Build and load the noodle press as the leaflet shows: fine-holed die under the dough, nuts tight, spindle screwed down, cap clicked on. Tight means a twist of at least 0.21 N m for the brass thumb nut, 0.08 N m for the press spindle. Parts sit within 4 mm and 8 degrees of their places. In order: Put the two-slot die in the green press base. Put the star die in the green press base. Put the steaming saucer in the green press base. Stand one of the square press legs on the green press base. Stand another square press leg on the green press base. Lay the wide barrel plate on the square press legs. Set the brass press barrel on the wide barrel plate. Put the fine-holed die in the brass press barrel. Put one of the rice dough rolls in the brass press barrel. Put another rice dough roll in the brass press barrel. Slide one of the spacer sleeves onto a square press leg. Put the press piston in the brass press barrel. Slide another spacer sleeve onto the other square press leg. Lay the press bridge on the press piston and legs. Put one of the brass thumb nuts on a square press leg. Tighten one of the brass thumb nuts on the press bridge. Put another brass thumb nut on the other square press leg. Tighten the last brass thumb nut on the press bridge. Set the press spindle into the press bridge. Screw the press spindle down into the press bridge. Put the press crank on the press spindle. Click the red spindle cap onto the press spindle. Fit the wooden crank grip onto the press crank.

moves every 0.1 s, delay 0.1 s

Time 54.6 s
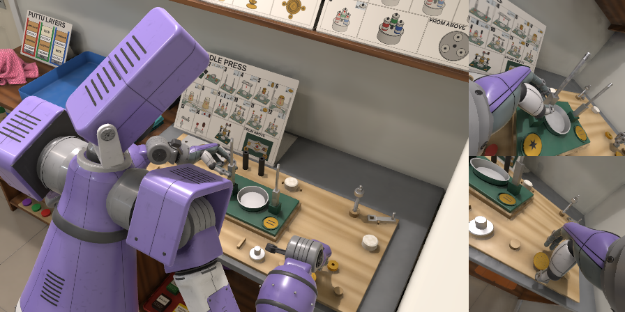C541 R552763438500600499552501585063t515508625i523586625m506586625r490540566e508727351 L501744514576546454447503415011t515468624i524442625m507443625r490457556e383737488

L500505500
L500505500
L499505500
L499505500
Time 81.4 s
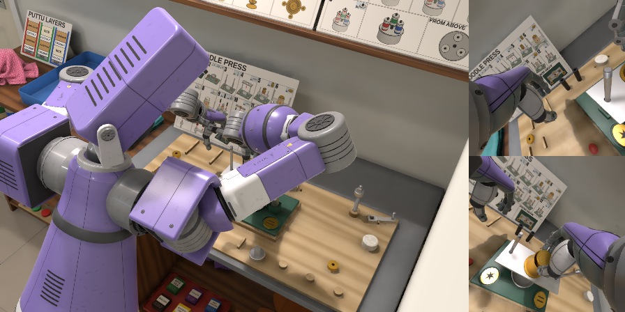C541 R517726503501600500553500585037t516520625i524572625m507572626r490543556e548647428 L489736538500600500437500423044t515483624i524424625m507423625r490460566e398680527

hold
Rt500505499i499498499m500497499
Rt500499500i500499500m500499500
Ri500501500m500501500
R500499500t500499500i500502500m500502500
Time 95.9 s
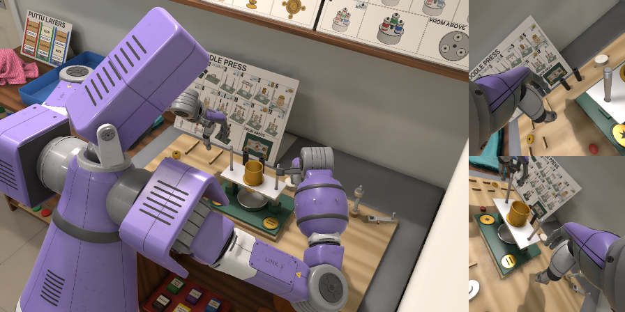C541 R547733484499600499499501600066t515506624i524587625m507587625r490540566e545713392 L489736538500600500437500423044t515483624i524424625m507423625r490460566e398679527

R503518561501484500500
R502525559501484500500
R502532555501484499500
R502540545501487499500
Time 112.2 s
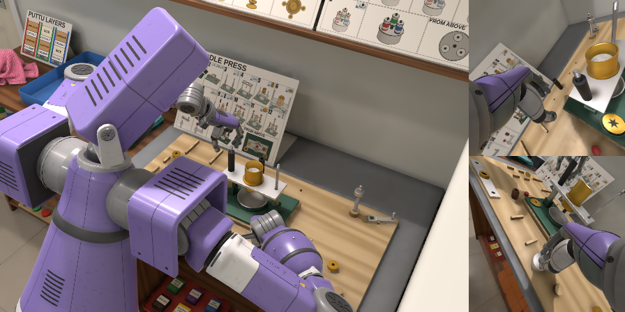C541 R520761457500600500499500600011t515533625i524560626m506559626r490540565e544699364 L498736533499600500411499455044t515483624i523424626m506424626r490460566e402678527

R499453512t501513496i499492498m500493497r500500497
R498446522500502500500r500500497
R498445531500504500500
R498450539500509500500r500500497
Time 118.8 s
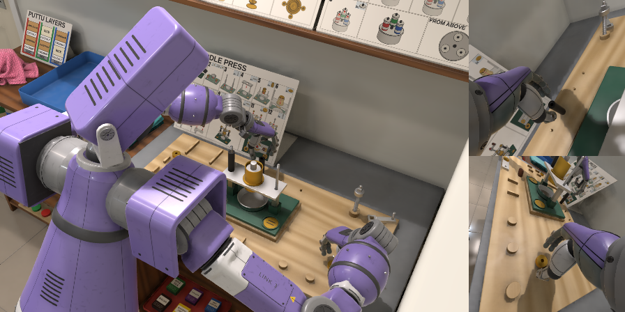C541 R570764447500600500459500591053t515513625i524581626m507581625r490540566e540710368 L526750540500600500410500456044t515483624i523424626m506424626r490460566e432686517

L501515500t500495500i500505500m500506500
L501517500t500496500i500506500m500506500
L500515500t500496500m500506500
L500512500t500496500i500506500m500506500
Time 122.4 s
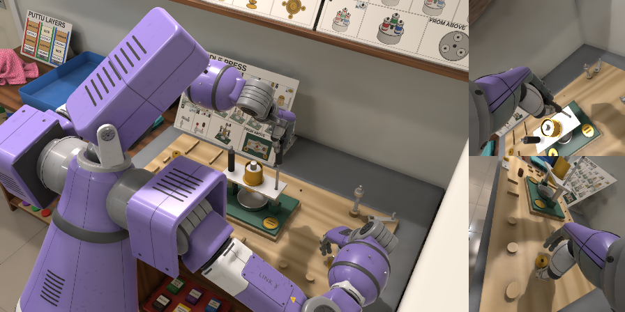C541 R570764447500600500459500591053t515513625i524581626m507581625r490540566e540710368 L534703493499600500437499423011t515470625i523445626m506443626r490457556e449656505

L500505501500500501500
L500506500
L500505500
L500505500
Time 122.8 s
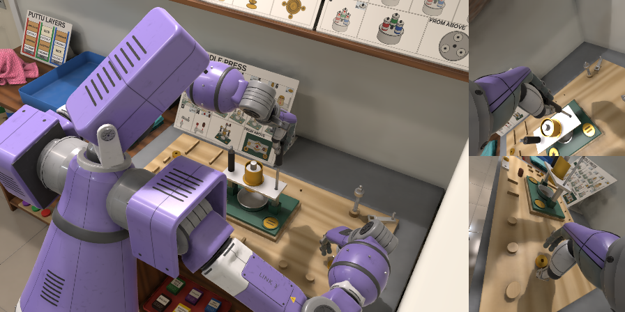C541 R570764447500600500459500591053t515513625i524581626m507581625r490540566e540710368 L535704494497600500437499423011t515470625i523445626m506443626r490457556e450657505

L500505500
L500506500i499506497m500510495r500499500
L500505500
L500504500
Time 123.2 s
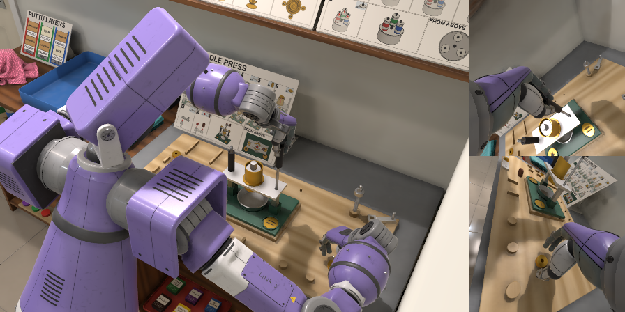C541 R570764447500600500459500591053t515513625i524581626m507581625r490540566e540710368 L535707494497600500437499423011t515470625i523445626m506443626r490457556e450658505

L500502500
L500501500
hold
hold
L500510500
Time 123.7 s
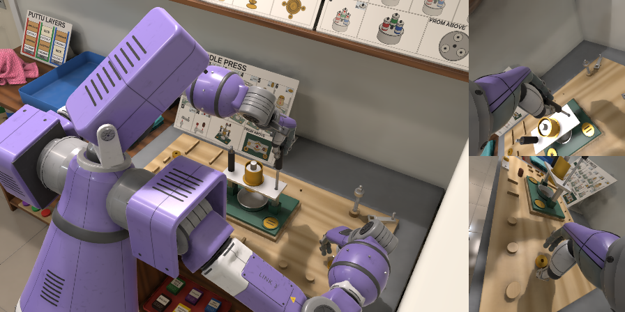C541 R570764447500600500459500591053t515513625i524581626m507581625r490540566e540710368 L535708494497600500437499423011t515470625i524445625m507443626r490457556e450659505

L500520500
L500527500
L500528500e501522502
L500529500e501524501
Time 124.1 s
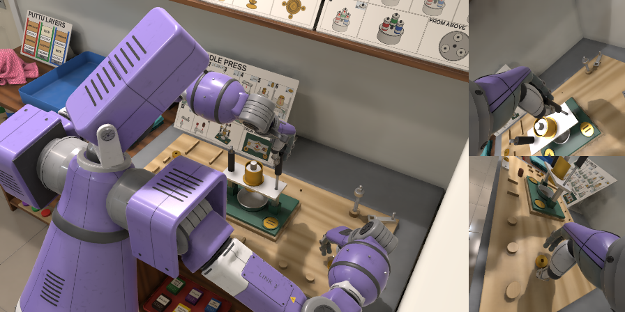C541 R570764447500600500459500591053t515513625i524581626m507581625r490540566e540710368 L535714494497600500437499423011t515470625i524445625m507443626r490457556e451663506

L500528500i499505498e500525501
L500523500e500521500
L500518499e500518500
L500508500e500509500
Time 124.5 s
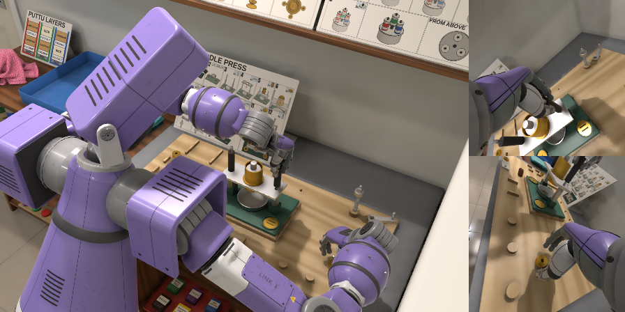C541 R570764447500600500459500591053t515513625i524581626m507581625r490540566e540710368 L534726494497600500437498423011t515470625i524445625m507443626r490457556e451673506

L500503500e500504500
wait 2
Lt500489497i499503499m499508496
L500500500500501500500t500496499i500501500m500503499
Lt500501500i500499500m500499500
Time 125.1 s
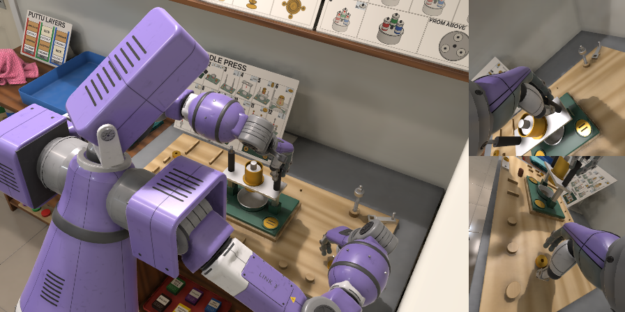C541 R570764447500600500459500591053t515513625i524581626m507581625r490540566e540710368 L535728494497600500437499423011t515470625i524445625m507443626r490457556e451675506

L500499500500500500500t500501500i500499500m500499500
L500492500t500502500i500498500m500498500
L500483499t500502500i500497500m500498500
L497471498500499500500t500505500i500493500m500493500r500501501
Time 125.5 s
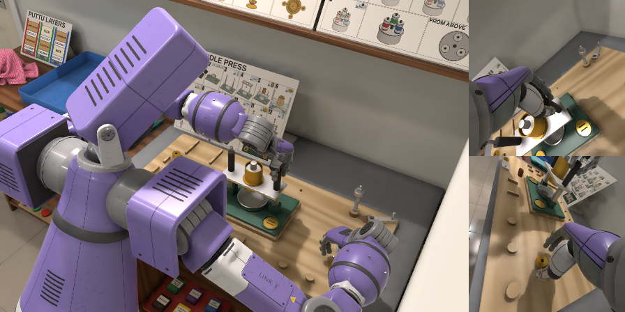C541 R570764447500600500459500591053t515513625i524581626m507581625r490540566e540710368 L535727494497600500436499423015t515473625i524443625m507441626r490457556e451675506

L492464493500498500500t500508499i500487500m500488499r500502505
L479467482500497499500t500512499i500484500m499484499r500501505
L466476469500496499500i500485500m499487500r500501505e491477506
L458490462500494499500t500505500m499492500r500501505e491476505
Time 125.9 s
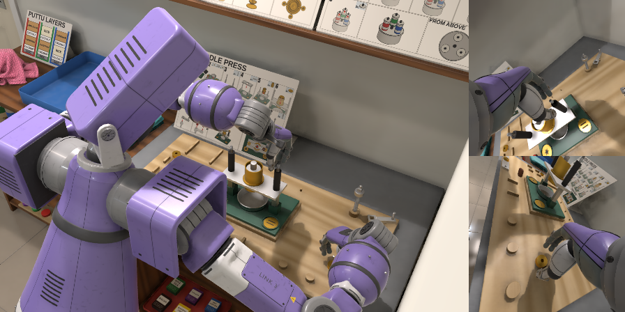C541 R570764447500600500459500591053t515513625i524581626m507581625r490540566e540710368 L530714490498600500438499421036t515481624i524431625m507429625r490458560e449669507

L455502460499493500500t500501500r500501504e496480501
L457516461499494500500r500501503e500490499
L460523467499495500500t500499500e503500497
L468523483
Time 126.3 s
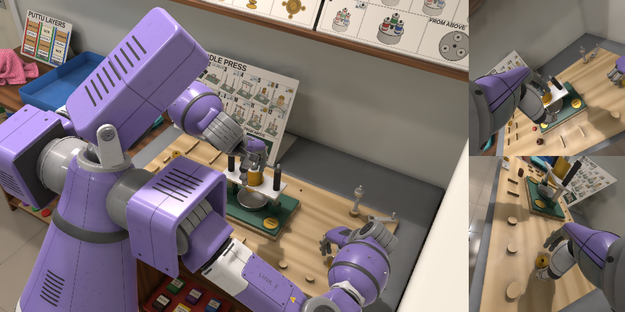C541 R570764447500600500459500591053t515513625i524581626m507581625r490540566e540710368 L513714474500600500445500417049t515485624i524422625m506421625r490459565e447661509

L473522500
L468526513500499501500
L459533518
L453537520e464516523
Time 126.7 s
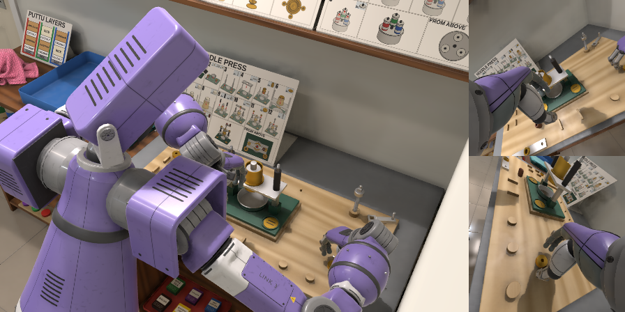C541 R570764447500600500459500591053t515513625i524581626m507581625r490540566e540710368 L500723473501600500447500415048t515485624i524421625m506421625r490460566e443665512

L451538521e460516522
L451538522e456517521
L451538522e454518517
L451538522e448521514
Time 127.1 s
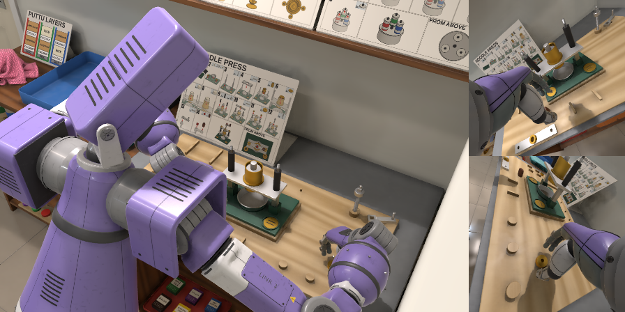C541 R570764447500600500459500591053t515513625i524581626m507581625r490540566e540710368 L480739481501600500447500415048t515485624i524421625m506421625r490460566e427672521

L451538522e443523511
L453536520e444519506
L455535520e441518502
L464527515e446518497
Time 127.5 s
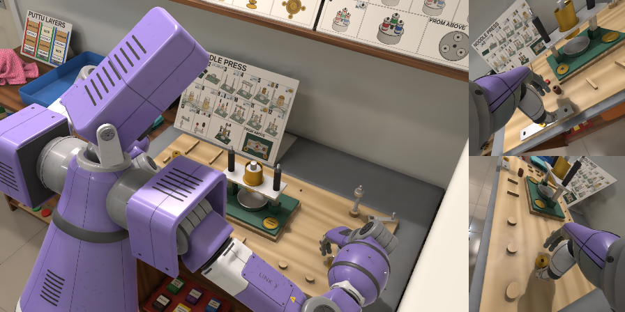C541 R570764447500600500459500591053t515513625i524581626m507581625r490540566e540710368 L460754491500600500447500415048t515485624i524421625m506421625r490460566e404681526

L475519510e458516495
L488509505e477508496
hold
L501500501
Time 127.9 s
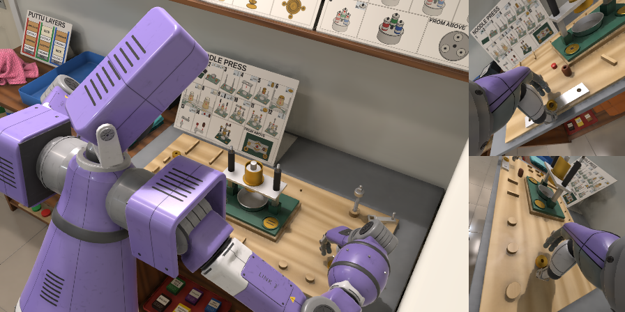C541 R570764447500600500459500591053t515513625i524581626m507581625r490540566e540710368 L449763495500600500447500415048t515485624i524421625m506421625r490460566e387687525

R500501500
Lt500497500i500503500m500503500
L500503501t500495500i500505500m500505500
L500507502t500499500i500502500m500502500e495509498
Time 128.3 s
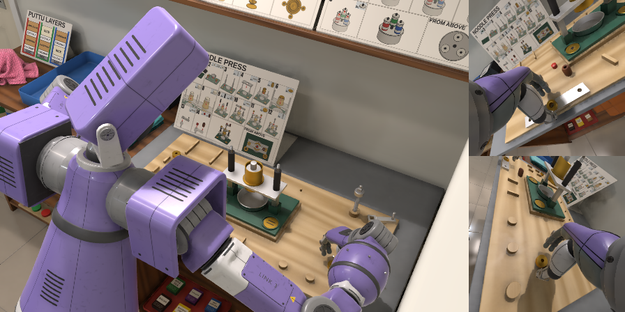C541 R570764447500600500459500591053t515513625i524581626m507581625r490540566e540710368 L449763496500600500447500415046t515484624i524423625m506423625r490460566e387687525

L500511501t500495500i499502500m500502500e492515496
L499513501500499500500t500499500i500502500m500502500
L500512501t500498500i500502500
L500510500t500493499i500505499m500505499r500500498
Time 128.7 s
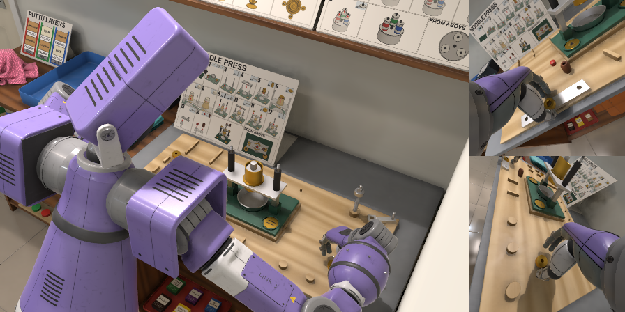C541 R570764447500600500459500591053t515513625i524581626m507581625r490540566e540710368 L449768496500600500448500415039t515480624i524426625m506426625r490460566e385691523

L500505500t499500500i499500500m500501500r500500501
Lt500501500i500499500m500499500r500500501
hold
hold
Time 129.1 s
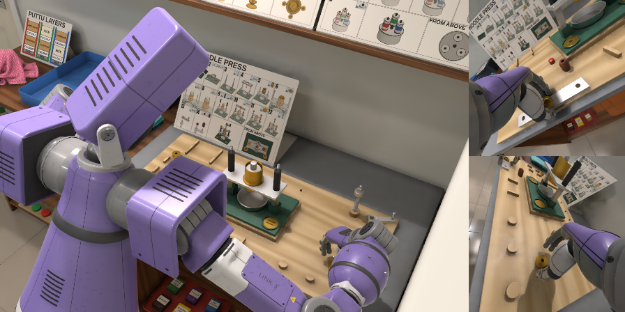C541 R570764447500600500459500591053t515513625i524581626m507581625r490540566e540710368 L449769496500600500448500414036t515479624i523428625m506428625r490460566e385693523

L500501500t500498500i500501500m500502500
L500501500499501500500t500496500i500504500m500504500e494504497
Lt500496500e492506496
L499501500500500500500t500496500i500504500m500504500
Lt500501500i500504500m500504500
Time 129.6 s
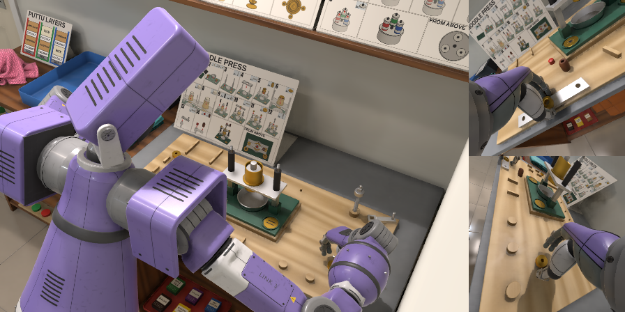C541 R570764447500600500459500591053t515513625i524581626m507581625r490540566e540710368 L449769496500600500448500415031t515477624i524430625m506431625r490460566e383694522

Li500504500m500504500
Li500505500m500504500
Li500505500m500504500
Li500505500m500499500
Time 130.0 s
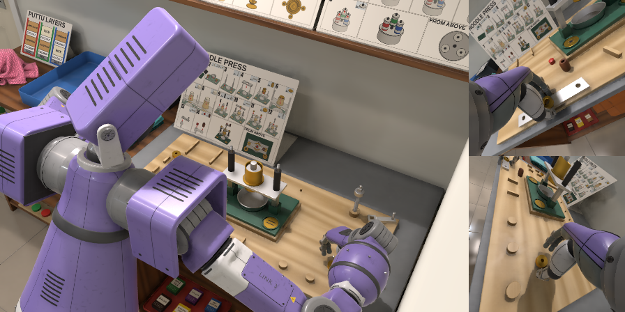C541 R570764447500600500459500591053t515513625i524581626m507581625r490540566e540710368 L449769496501600500448501415028t515477624i524433625m506435625r490460566e383694522

L501499499i500506500
L506489499499499501500i500506500
L513477499499498500500t500497500i499502499m500501500
L519466499500498500500t501491499i499503499m500505499r500500498
